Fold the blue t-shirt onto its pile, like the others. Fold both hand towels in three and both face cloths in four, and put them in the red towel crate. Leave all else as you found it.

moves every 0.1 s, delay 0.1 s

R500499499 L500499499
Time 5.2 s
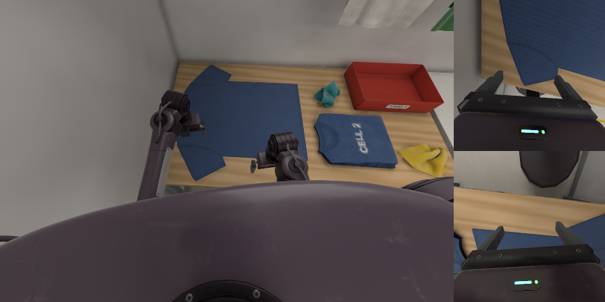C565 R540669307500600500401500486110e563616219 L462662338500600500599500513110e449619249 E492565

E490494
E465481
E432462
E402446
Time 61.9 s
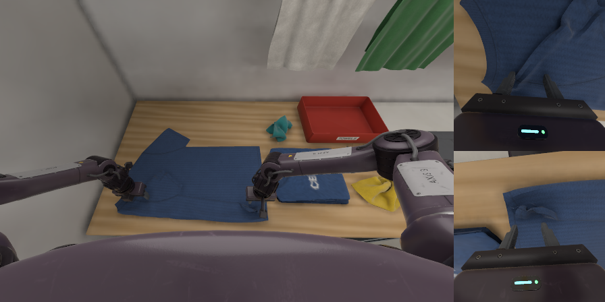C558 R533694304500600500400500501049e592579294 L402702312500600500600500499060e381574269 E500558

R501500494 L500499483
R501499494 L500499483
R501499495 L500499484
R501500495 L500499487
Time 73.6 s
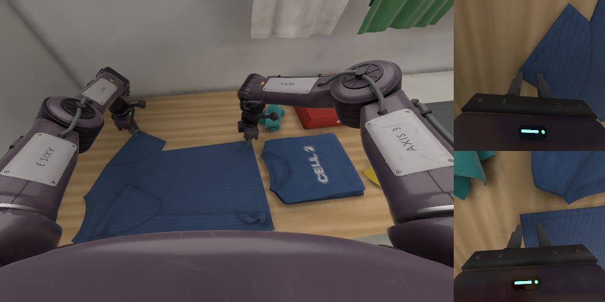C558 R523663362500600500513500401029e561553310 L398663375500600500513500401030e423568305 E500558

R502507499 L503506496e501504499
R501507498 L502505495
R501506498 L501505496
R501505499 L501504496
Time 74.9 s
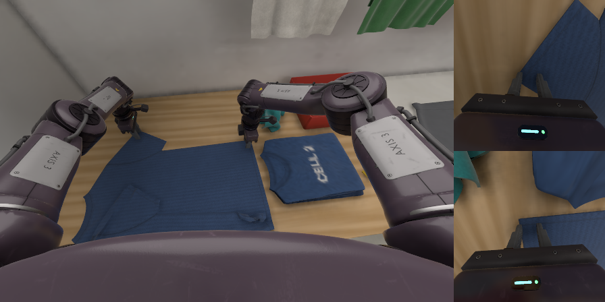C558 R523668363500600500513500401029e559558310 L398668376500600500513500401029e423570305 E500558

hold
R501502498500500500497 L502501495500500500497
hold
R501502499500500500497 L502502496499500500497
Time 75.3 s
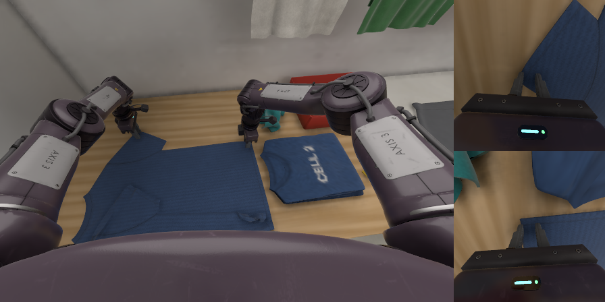C558 R523668363500600500513500401024e559558310 L398668376500600501513501401024e423569305 E500558

hold
R501502499501500500497 L502501495500500500497
hold
R501502499500500500497 L501502496500500500497
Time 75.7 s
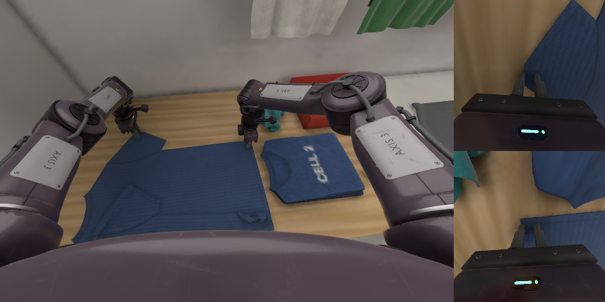C558 R523668363500600500513500401019e559558310 L398668376500600500513500401018e423570305 E500558

hold
R501502499501500500497 L501501495500500500497
hold
R501502499500500500497 L501502496499500501497
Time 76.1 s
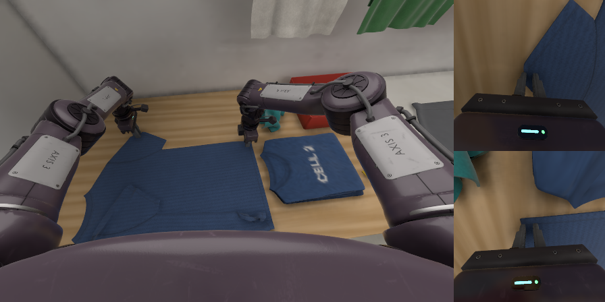C558 R523668363500600500514500401015e559558310 L398668376500600501513501401013e423569305 E500558

hold
R502502499500501500497 L502501496500500500497
hold
R501502498501500500497 L501502495500500500497
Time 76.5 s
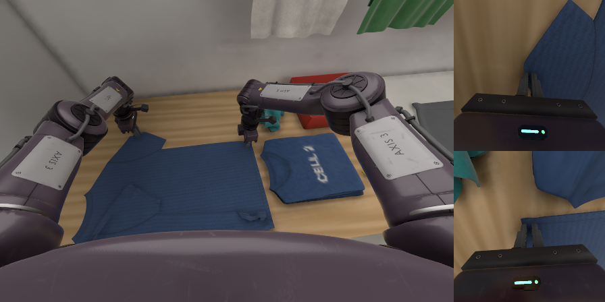C558 R523668363500600500513500401010e559558310 L398668376500600500513500401005e423570305 E500558

hold
R502503498500500500497
hold
hold
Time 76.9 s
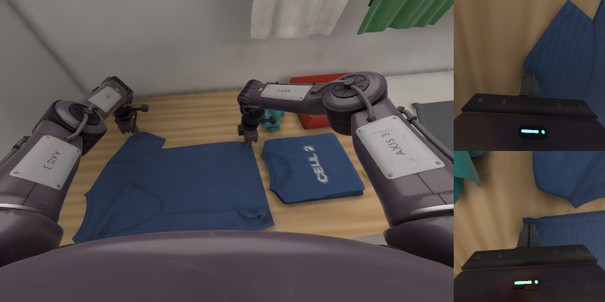C558 R523668363500600500513500401002e559558310 L398668376500600500513500401000e423570305 E500558

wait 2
R501503498500500500507
R501502498500500500490 L501501495
R502500496 L501499493500500500500
R502497494501500501500 L501497491501500500500
R502494493502500501500 L501493488502499501500
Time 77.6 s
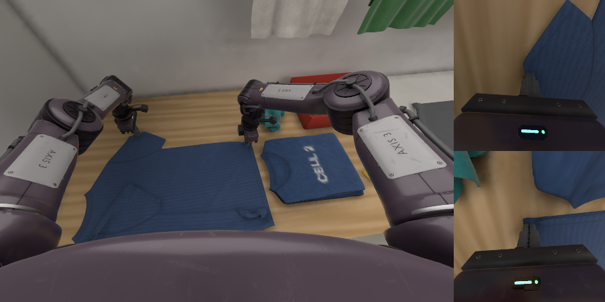C558 R523667362500600501513501401002e560558309 L398668375500600501513501401000e422569305 E500558

R502491493502500500500 L503488488503500501500
R502489492502500500500 L503485490503501500500
R502490492502500500500 L502487491502500500500
R502493495 L503489493502500500500
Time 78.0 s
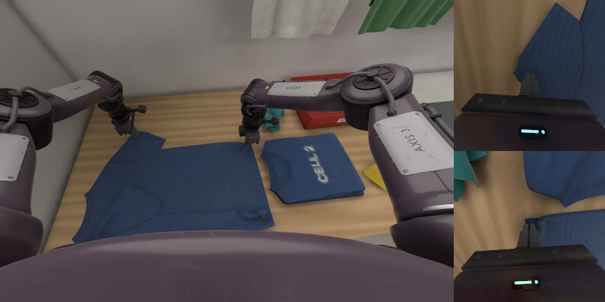C558 R524664360500600504514504401002e566555309 L398663371499600505513505401000e408559301 E500558

R502495497501500501500 L503492495502500500500
hold
R501499498
hold
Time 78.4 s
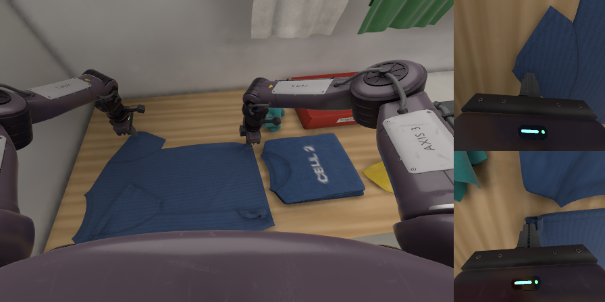C558 R524662359499600505513505401002e569553309 L399661370499600507513507401000e402555298 E500558

hold
hold
L501498498
hold
L501498498
R500500499
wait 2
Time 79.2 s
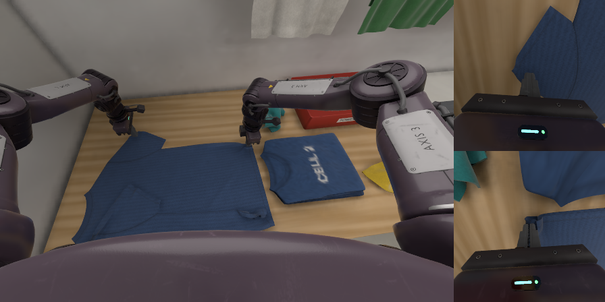C558 R524662359499600505513505401002e569553309 L399661370499600507513507401000e402555298 E500558

hold
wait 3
L502499498499500500540
L501500499499500500540
L500502500498500500540
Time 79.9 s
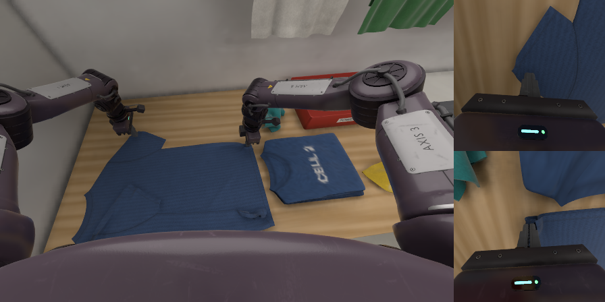C558 R524662359499600505513505401002e569553309 L399661370499600506513506401000e403556298 E500558

L501503501497500500540
L501503501496500500540
L501502501497500500540
L501502500498500500500
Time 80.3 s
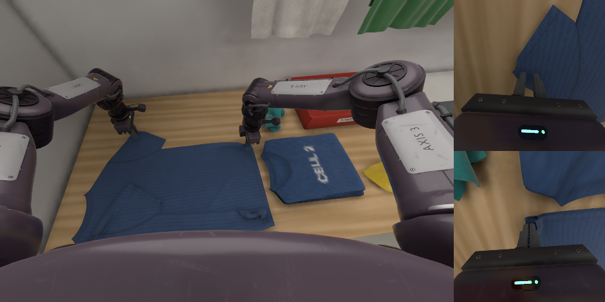C558 R524662359499600505513505401002e569553309 L399663371500600502513502401022e410559302 E500558

L501503498
L501504497
L501504496
L502504497
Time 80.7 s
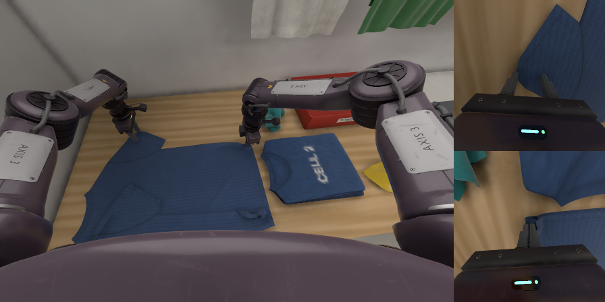C558 R524662359499600505513505401002e569553309 L398665372500600500513500401047e416563304 E500558

L502504497
L501504496
L501503496
L502502496
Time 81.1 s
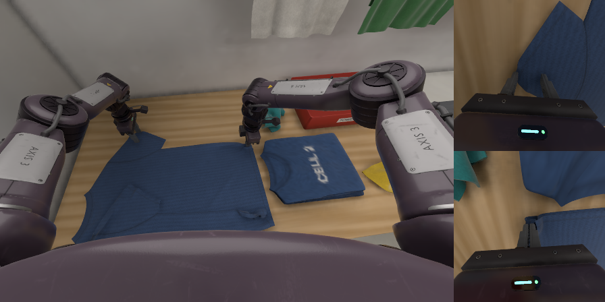C558 R524662359499600505513505401002e569553309 L398667372500600500513500401047e418566304 E500558

L502501496
R501499499
hold
hold
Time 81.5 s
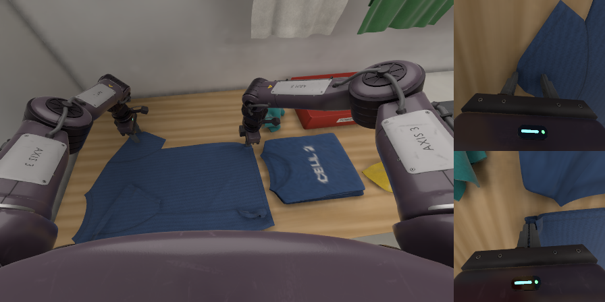C558 R524662359499600505513505401002e569553309 L398668373500600500513500401047e419567304 E500558

L501501496500500500497
hold
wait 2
L502501495500500500497
hold
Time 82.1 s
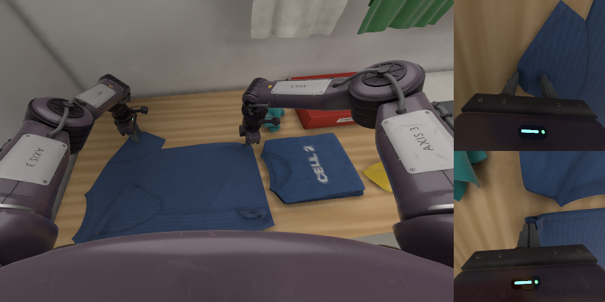C558 R524662359499600505513505401002e568553309 L398668373500600500513500401045e419567304 E500558

L501501495500500500497
hold
L501501495500500500497
hold
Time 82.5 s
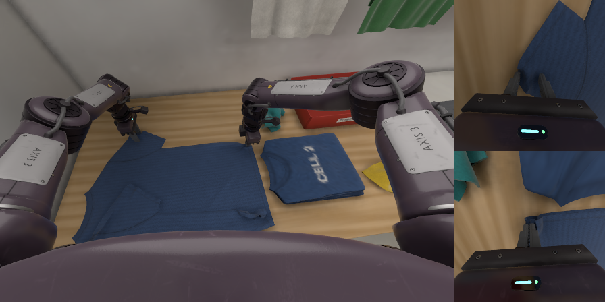C558 R524662359499600505513505401002e569553309 L398668373500600500513500401039e418567304 E500558

L501501496499500500497
hold
L502501495500501501497
hold
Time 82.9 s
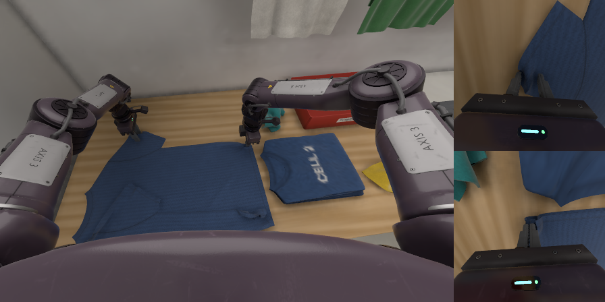C558 R524662359499600505513505401002e568553309 L398668373500600500513500401034e420568305 E500558

L501501495500500500497
hold
L501501495500500500497
hold
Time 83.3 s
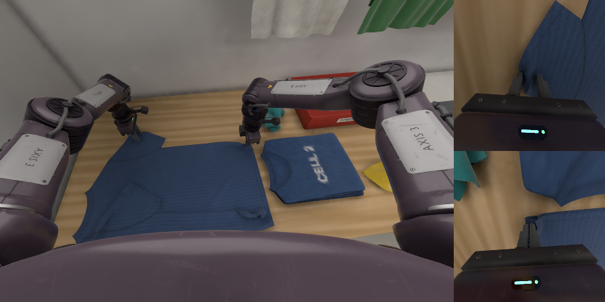C558 R524662359499600505513505401002e569553309 L398668373500600500513500401028e419567304 E500558

L501501495500500500497
hold
L501501496500500500497
hold
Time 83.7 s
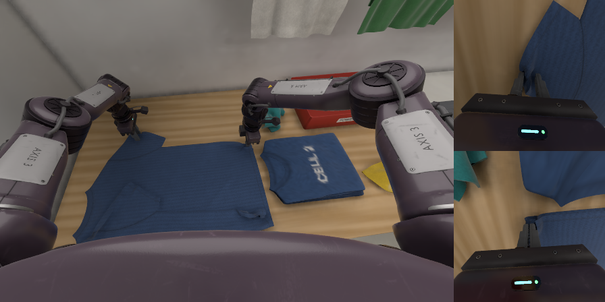C558 R524662359499600505513505401002e569553309 L398668373500600500513500401023e418567304 E500558

L501501495500500500497
hold
L501501496500500500497
hold
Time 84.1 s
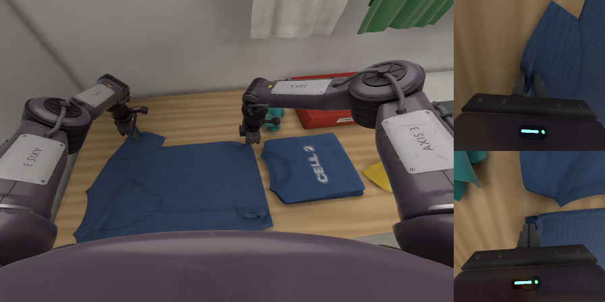C558 R524662359499600505513505401002e568553309 L398668373500600500513500401018e418567304 E500558

L501501495500500501497
hold
L501501496499500500497
hold
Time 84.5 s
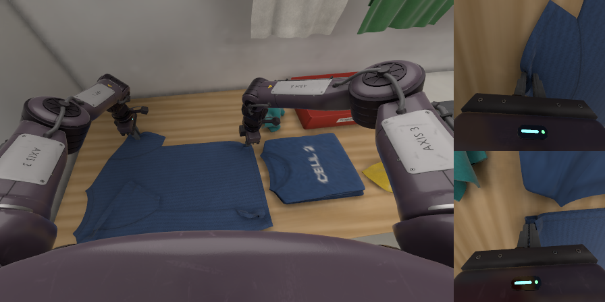C558 R524662359499600505513505401002e568553309 L398668373500600501513501401013e418566304 E500558

L502501495500500500497
hold
hold
hold
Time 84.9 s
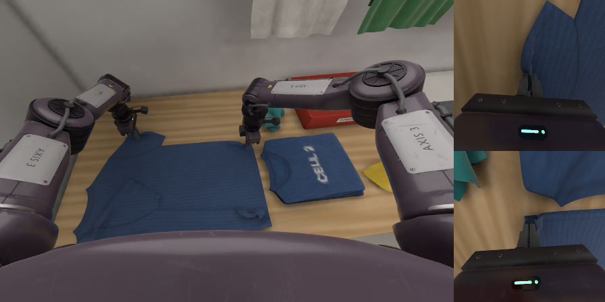C558 R524662359499600505513505401002e568553309 L398668373500600500513500401005e419567304 E500558

hold
L501501495500500500497
hold
hold
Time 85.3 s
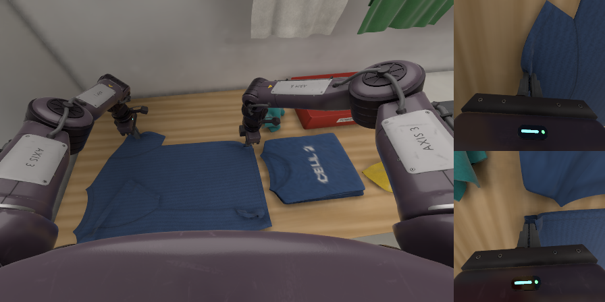C558 R524662359499600505513505401002e568553309 L398668373500600500513500401004e419567304 E500558

L501500495
L501499495
L501497493500499501500
R501498498501500500500 L502493492
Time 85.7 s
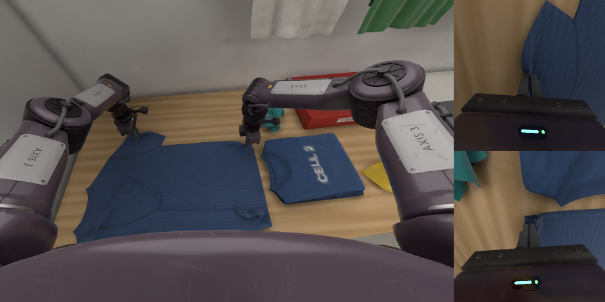C558 R524662359499600505513505401002e569553309 L398668373500600500513500401004e419567304 E500558

L502488490501500500500
R501497498501500500500 L502485489502500500500
R501496498502500500500 L502484487502500500500
R501496498 L503483487502500500500
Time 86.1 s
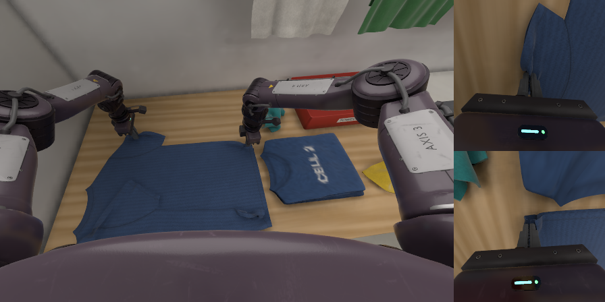C558 R524662358499600506513506401002e570552309 L399663369499600502513502401004e408560301 E500558

R501497498502500501500 L504481486503500500500
R502496497503500501500 L504481485503500500500
R502495496503500500500 L503480483504500501500
R501494494504500500500 L503478481505500501500
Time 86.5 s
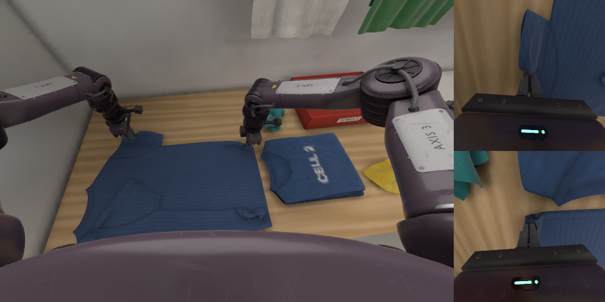C558 R524660358499600510513510401002e572551308 L400655363499600507513507401004e395553293 E500558

R502494491505500501500 L504477479506500500500
R502493489506500501500 L504477477507500501500
R503492489506500501500 L504477476507500501500
R503493489506500501500 L504478476507500501500
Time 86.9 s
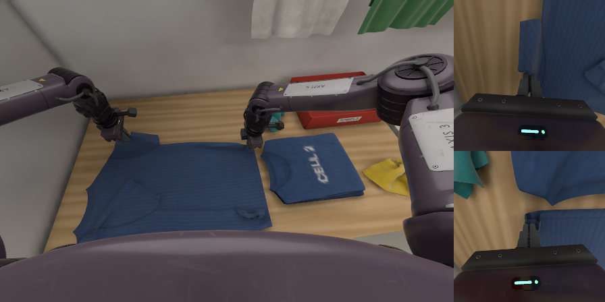C558 R524657354498598518513518402002e578549307 L401645354497599517512517402004e383547279 E500558

R502494488507500501500 L504480476508500501500
R502494488507500501500 L505481475508500501500
R502493488507500501500 L505481474508500501500
R503493488507500501500 L504481474508500501500
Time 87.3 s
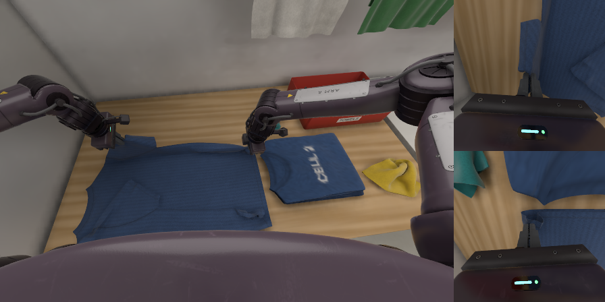C558 R525655350497596528513528405002e584547305 L403637344496596529512529405004e374546263 E500558

R503494487507500502500e509495497 L504483473508500501500
R503495488507500502500e509496496 L505486473509500501500
R502497489507500501500 L505492474509500501500
R502499489507500501500 L504498475508500501500
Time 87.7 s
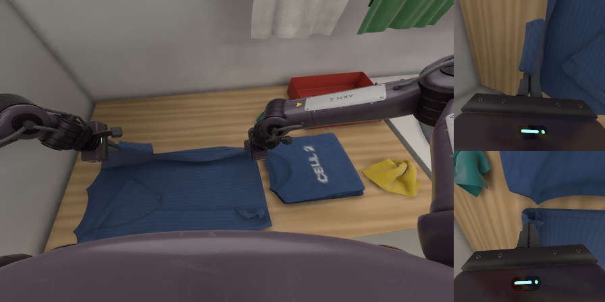C558 R526652345495592538512538408002e589545303 L404630333494591541512541410004e369549245 E500558

R502502490507500501500 L504506476507500501500
R502505490506500501500 L504513477507500501500
R502507490506500501500 L504519478507500501500e503506468
R502508491505500501500e505513497 L505523478507500501500e504503471
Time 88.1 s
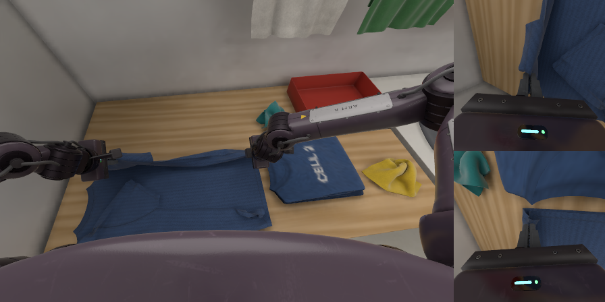C558 R526654341493588547511547413002e592547302 L405634323493586550511551415004e369552229 E500558

R502509491505500501500e507516496 L505523479507500500500e504495478
R502509492505500501500e506516495 L504523478507500501500e502487488
R502508492505500501500e506513496 L503521479506500501500e500485498
R502506492505500501500e505510496 L504519480506501501500e497489507
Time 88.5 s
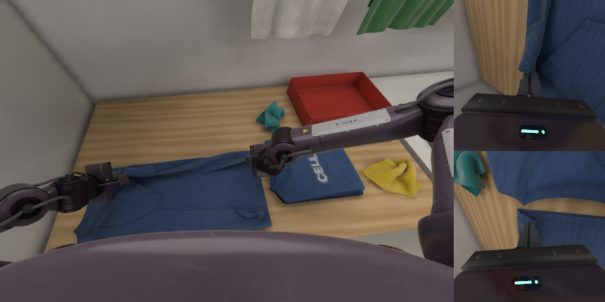C558 R527658338493584553511554416002e595553300 L407645313492581558511559420004e371550219 E500558

R502506492505500500500e505511496 L504518481506501500500e498492514
R502506493504500500500e505512495 L503517480505500500500e497496519
R501506493504500501500e505509496 L503517481505499501500e496503523
R501505493504500501500e504507497 L504516482505499501500e496508526
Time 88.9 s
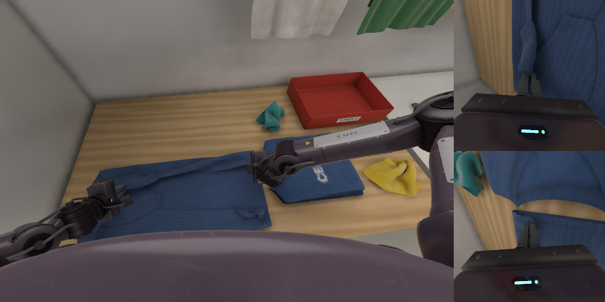C558 R527661335493581558511559420002e597558298 L408653305492576564510565424004e370546224 E500558

R502505493504500501500e503507497 L503516482505500501500e498512528
R502505493503500501500e502506497 L503515483504500501500
R502504494502500500500e502505498 L503512486503500501500
R501503496502500500500e502504499 L502509490503500500500
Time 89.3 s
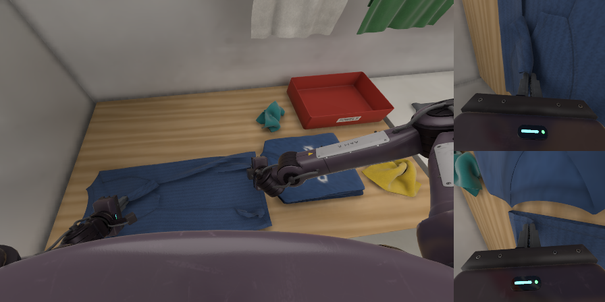C558 R527663332492578562510563423002e599561297 L409661297491572568509569428004e369551235 E500558

R501502497e502506497 L502506493
R501501498e504506496 L502504495
hold
hold
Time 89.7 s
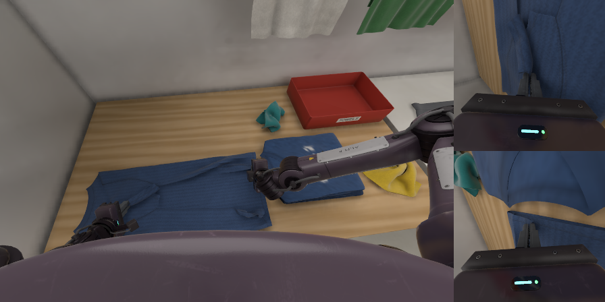C558 R528664331492577563510564424002e600563296 L409663295491571570509570430004e369555239 E500558

hold
hold
hold
L501499500
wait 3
